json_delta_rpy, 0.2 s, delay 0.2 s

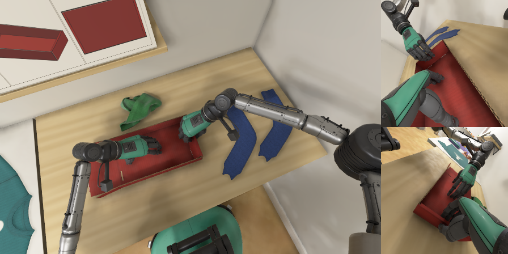R 497 -148 43, 0 -1 -100, 4 100 -1, 13, tips 15 35 123, 20 63 124, 4 63 124, -13 63 122, -28 64 109. L 505 48 15, 2 -3 -100, 0 100 -3, 96, tips 15 10 122, 21 -106 124, 4 -107 125, -13 -107 122, -28 -103 103. Base. Camera 300 -54 676, 35 -14 -93, -38 -93 0

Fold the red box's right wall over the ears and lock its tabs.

{"right": {"position": {"x": -0.7, "y": 2.4, "z": -5.1}, "grip": 0.08, "thumb": {"thumb_x": -0.5, "thumb_y": -1.9, "thumb_z": 0.2}, "index": {"index_x": -0.1, "index_y": 1.2, "index_z": 0.0}, "ring": {"ring_x": 0.0, "ring_y": 1.0, "ring_z": 0.0}, "little": {"little_x": 0.0, "little_y": 1.1, "little_z": 0.0}}}
